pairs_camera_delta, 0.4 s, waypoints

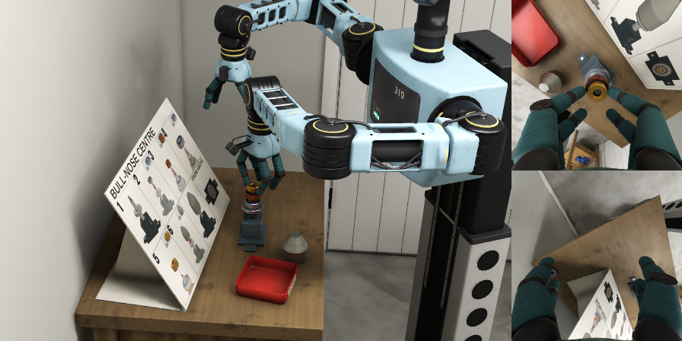R -54 -153 2016, -1 86 52, 86 27 -43, 112, tips 19 -66 131, 19 66 131, -19 66 131, -19 -66 131. L 9 27 1837, -2 86 51, -62 -41 67, 29, tips 18 22 131, 19 -23 131, -19 -22 131, -19 22 131. Base. Camera 1108, 2 -86 -52

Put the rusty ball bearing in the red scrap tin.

R: position x=+0 y=+0 z=+0 rotation rx=+0.1 ry=+0.0 rz=+0.0 thumb thumb_x=+0 thumb_y=+0 thumb_z=+0 index index_x=+0 index_y=+0 index_z=+0 middle middle_x=+0 middle_y=+0 middle_z=+0 ring ring_x=+0 ring_y=+0 ring_z=+0 | L: position x=+3 y=+9 z=-15 rotation rx=-1.0 ry=+49.8 rz=+29.9 grip=+1 thumb thumb_x=+0 thumb_y=-1 thumb_z=+1 index index_x=+0 index_y=+0 index_z=+0 middle middle_x=+0 middle_y=+0 middle_z=+0 ring ring_x=+0 ring_y=+0 ring_z=+0 | base forward=+0 left=+0 turn_left=+0.0
